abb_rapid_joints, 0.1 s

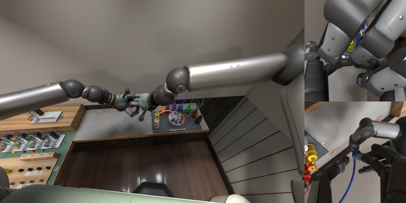R joints 107 20 -103 119 -49 -20 107, 503 104 1082, 41 49 -77, 5 83 56, 23, tips 0 -21 145, 23 41 147, 0 19 147, -23 41 147. L joints 86 68 -94 121 -35 13 158, 507 116 1056, 21 -76 -61, -97 -23 -6, 4, tips 0 13 129, 23 -84 143, 0 -9 130, -23 -78 145. Torso joints 784. Base. Camera 135 8 1511, 69 6 -72, 8 -100 0
T_ROB_R: MoveAbsJ [106.8,20.0,-102.7,119.1,-49.3,-19.6,106.9], vmax, fine, tool0;
T_ROB_R: g_MoveTo 23.1;
T_ROB_R: Set_thumb [0.0,-21.4,144.7];
T_ROB_R: Set_index [23.0,40.9,146.6];
T_ROB_R: Set_middle [0.0,19.4,146.7];
T_ROB_R: Set_ring [-23.0,40.9,147.0];
T_ROB_L: MoveAbsJ [85.7,67.9,-94.2,120.5,-34.8,13.5,157.5], vmax, fine, tool0;
T_ROB_L: g_MoveTo 3.9;
T_ROB_L: Set_thumb [0.0,12.7,129.1];
T_ROB_L: Set_index [23.0,-83.7,143.3];
T_ROB_L: Set_middle [0.0,-8.9,130.4];
T_ROB_L: Set_ring [-23.0,-77.9,145.3];
Set_torso [784.1];
Set_base [0.0,0.0,0.0];

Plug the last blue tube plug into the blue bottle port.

T_ROB_R: MoveAbsJ [106.8,20.0,-102.5,118.8,-49.6,-18.8,107.0], vmax, fine, tool0;
T_ROB_R: g_MoveTo 23.7;
T_ROB_R: Set_thumb [0.0,-21.3,144.8];
T_ROB_R: Set_middle [0.0,20.0,146.9];
T_ROB_R: Set_ring [-23.0,40.8,147.0];
T_ROB_L: g_MoveTo 0.0;
T_ROB_L: Set_thumb [0.0,-4.4,117.7];
T_ROB_L: Set_index [23.0,-87.7,140.2];
T_ROB_L: Set_middle [0.0,17.8,107.6];
T_ROB_L: Set_ring [-23.0,-77.7,145.4];
